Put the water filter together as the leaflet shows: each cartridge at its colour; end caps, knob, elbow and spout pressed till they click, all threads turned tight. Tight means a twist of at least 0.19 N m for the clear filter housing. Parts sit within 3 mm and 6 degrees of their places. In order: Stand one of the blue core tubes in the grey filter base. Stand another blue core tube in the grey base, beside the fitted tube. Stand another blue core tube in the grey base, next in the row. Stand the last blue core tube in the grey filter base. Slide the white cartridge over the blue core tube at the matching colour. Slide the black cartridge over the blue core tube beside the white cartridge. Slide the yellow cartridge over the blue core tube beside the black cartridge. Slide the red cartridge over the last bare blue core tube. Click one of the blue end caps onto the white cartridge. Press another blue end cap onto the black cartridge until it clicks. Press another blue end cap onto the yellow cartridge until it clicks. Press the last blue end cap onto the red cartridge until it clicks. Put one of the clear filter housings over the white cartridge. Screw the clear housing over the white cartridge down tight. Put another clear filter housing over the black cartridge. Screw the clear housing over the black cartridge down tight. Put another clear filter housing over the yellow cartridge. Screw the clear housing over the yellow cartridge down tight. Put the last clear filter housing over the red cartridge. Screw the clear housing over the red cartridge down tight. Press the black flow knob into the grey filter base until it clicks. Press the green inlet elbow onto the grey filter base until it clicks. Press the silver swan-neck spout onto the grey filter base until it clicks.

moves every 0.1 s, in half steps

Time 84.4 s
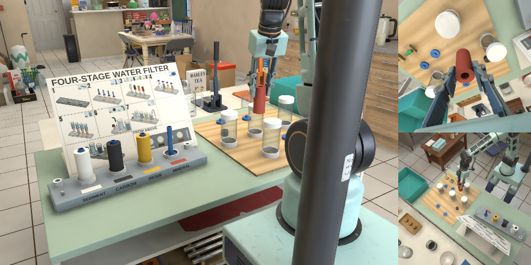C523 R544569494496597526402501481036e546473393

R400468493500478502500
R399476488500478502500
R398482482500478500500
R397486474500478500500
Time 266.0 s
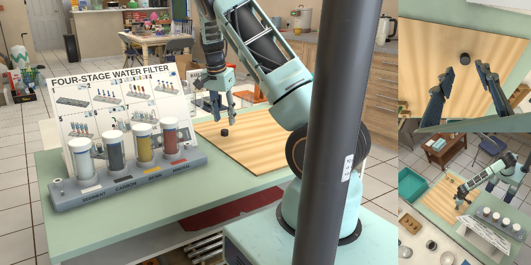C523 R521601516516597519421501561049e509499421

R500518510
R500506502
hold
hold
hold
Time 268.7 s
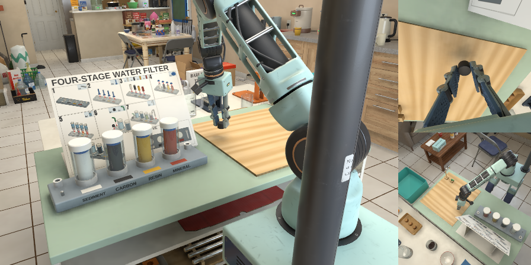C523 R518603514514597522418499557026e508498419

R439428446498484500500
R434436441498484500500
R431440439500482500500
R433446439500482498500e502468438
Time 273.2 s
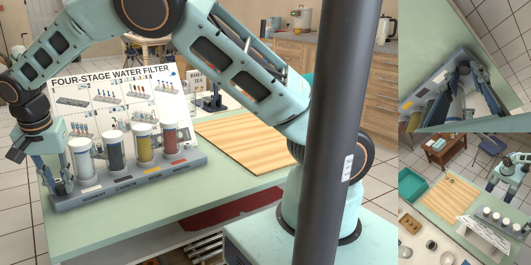C523 R412605419499597525400500495026e484500365

R498506500
R500502500500502500500
R500502500
hold
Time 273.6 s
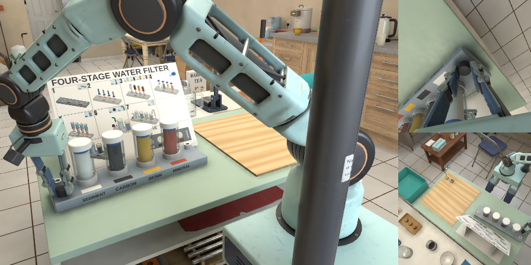C523 R412606419499597526400500497026e483500365

R500504500
R500510502
R500518502
R499524504
R499530504
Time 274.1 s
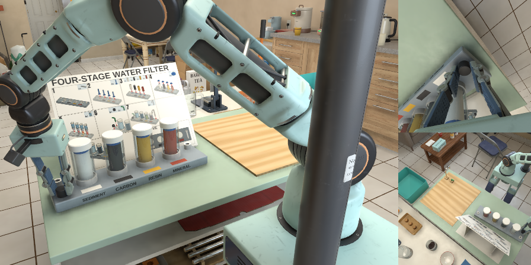C523 R412606419499597526400500497027e483501365

R499530504
R497530504
hold
hold
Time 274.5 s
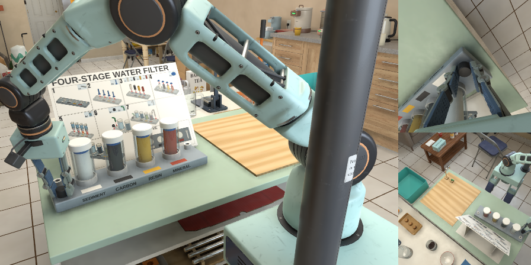C523 R412607419499597526400500497026e482502365

R500518502
R500510500
R498504500
R498500500
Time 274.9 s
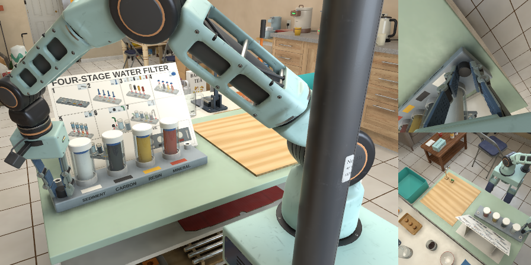C523 R412607419500597526400500497026e483501365

R498498500
R498494500
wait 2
R498496500
R498500500500500502519
hold
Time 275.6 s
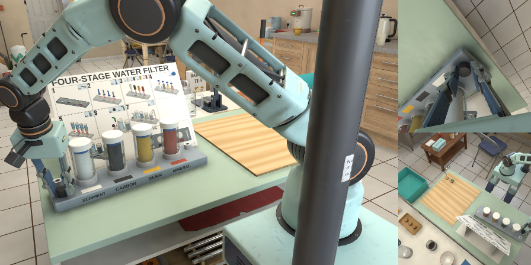C523 R412607419499597526400499497032e483501365

R500498498
hold
R502500500
hold
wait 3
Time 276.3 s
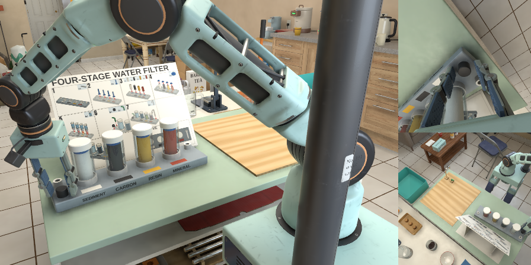C523 R412607419499597525400500497046e483501365

R500474500
R500446500
R504416501
R512404504500502498500
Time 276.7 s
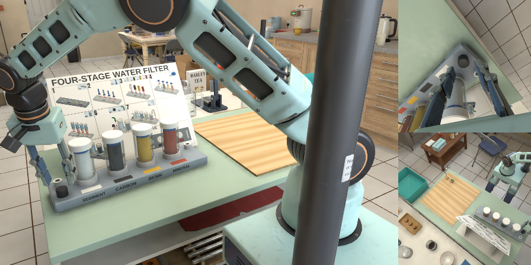C523 R412596419499597525400499497046e487497365

R528398512500506498500
R549410522500510500500
R570428533500512500500
R585444537500514498500e557458501
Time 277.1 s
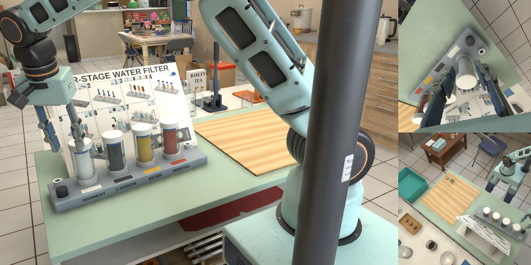C523 R420578422500597526400499502046e498487367

R593460541500516498500
R595472541500518498497
R600480544500520498497
R600486544500520498500
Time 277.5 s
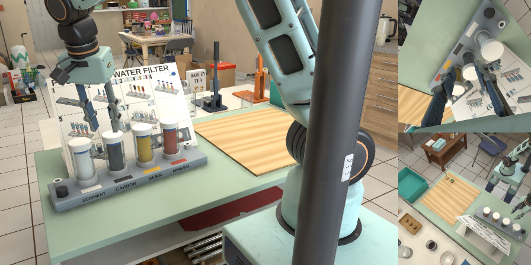C523 R444570432504597525401499517043e512479368

R600492544502518498500
R600498544502518498500
R599500544500518498500
R600502544500518498497
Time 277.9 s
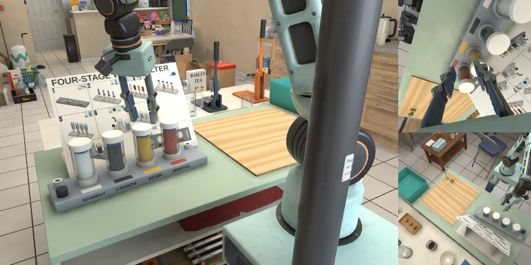C523 R466569442507596525405499530043e526474372

R600506544500518498500
R602508544500518498500
R600508544500518498500
R599510544500518498497
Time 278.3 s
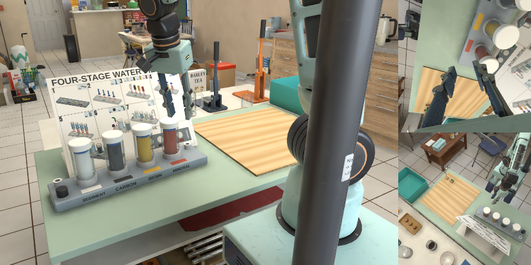C523 R485570450510596524409499541040e537471375

R600512544502520498500
R599514544502518498500
R599516544500518498500
R600518544500518498497
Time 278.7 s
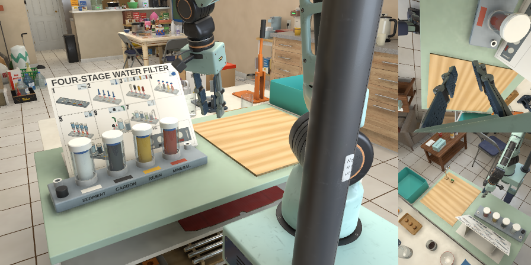C523 R507573460514596523415500553037e542471377

R600518544502518498500
R599518544502518498500e478504509
R599520542500518498500e459506514
R597520543500518498500e454510523
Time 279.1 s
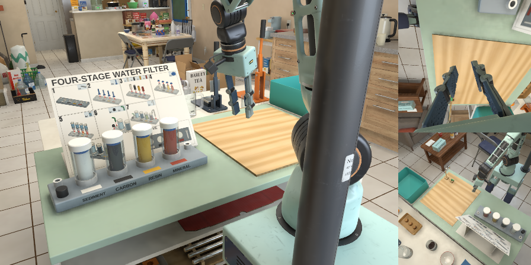C523 R529577469518596521424500565034e538471380

R600522544502518498500e452514535
R599524544502518498500
R599524544502518498500
R599526544502516498500
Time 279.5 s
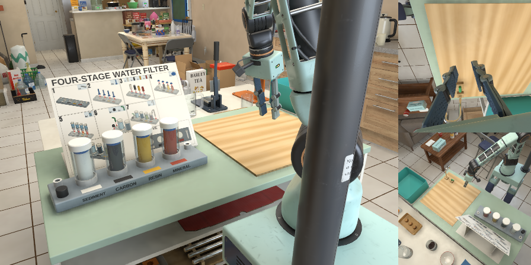C523 R554583480521596518435500576034e529475390

R599526544502516498500
R597528543502518498500
R595528543502518498500
R595528543502516500500
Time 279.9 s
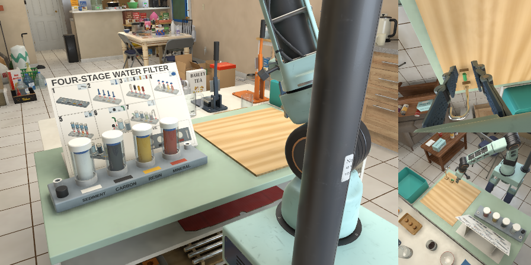C523 R575589489524596515445500584034e527481407

R591530540502516500500
R582530535502514498500
R559526525502510498500
R538520518502506498500
